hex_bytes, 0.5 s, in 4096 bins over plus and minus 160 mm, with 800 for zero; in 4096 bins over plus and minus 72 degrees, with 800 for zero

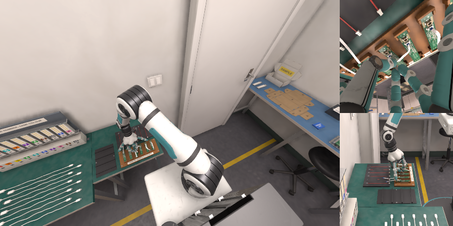R -268 878 360, 15 93 -33, 38 -36 -85, 7, tips 0 -13 146, 108 -35 134, 7 8 148, -8 9 148, -108 -36 133. Base. Camera 1731, 0 77 63, 100 0 0

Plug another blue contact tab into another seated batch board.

80480E7FF812800800D398007A280080D7FA7F38478677EF7BB85D7F8800800800800800800
